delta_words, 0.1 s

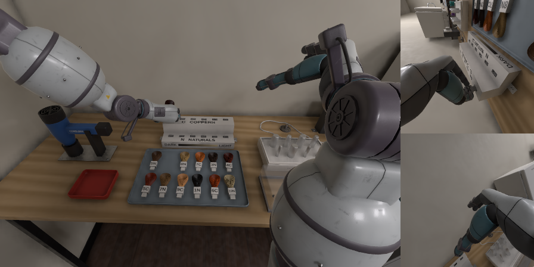R 195 140 402, -36 39 84, 80 -33 50, 119, tips 21 -14 152, 30 130 154, 6 130 155. L -129 424 650, 0 53 85, -100 -1 1, 8, tips 23 -39 154, 24 -79 155, 9 -55 83. Camera 541, 0 63 78, 100 0 0

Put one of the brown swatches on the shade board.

R right 0t500500500 L down 1 away 1 close 8t501494499i501505499m500500500
